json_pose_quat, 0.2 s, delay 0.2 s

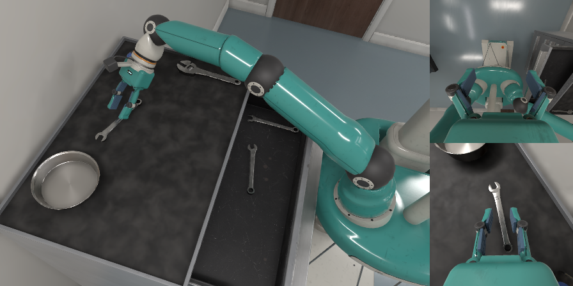R 71 -848 1001, 59 -30 -75, -46 -89 0, 35. L 436 -49 1208, 0 0 -100, 0 -100 0, 96. Camera 540 -495 1687, -55 -9 -83, -28 96 8
{"right": {"position": [0.071, -0.848, 1.001], "rotation": [0.081, 0.910, -0.220, 0.343], "gripper": 0.035}, "left": {"position": [0.436, -0.049, 1.208], "rotation": [0.001, 1.000, -0.001, -0.001], "gripper": 0.096}}

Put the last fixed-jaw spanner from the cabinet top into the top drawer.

{"right": {"position": [0.078, -0.851, 0.978], "rotation": [0.078, 0.909, -0.208, 0.353]}}
